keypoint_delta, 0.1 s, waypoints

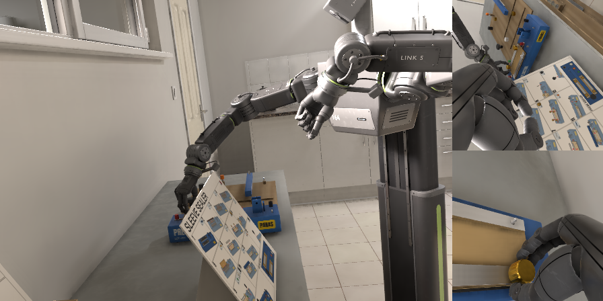R -181 451 1413, 1 100 1, -60 1 -80, 24, tips 10 21 104, 20 58 106, 5 58 105, -8 34 51, -18 33 47. L 162 167 919, -53 82 -22, 9 -21 -97, 0, tips 15 -31 91, 16 -48 92, 6 -37 62, -8 -34 56, -18 -33 50. Base. Camera 535, -2 18 98, 99 13 0

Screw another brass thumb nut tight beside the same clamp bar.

R500499500483500511514500486t502502500i500497499m500498500r500500503l500500502 L500500501500499499500500499t500500500i500500500m500500500r500500500l500500500 B500500500
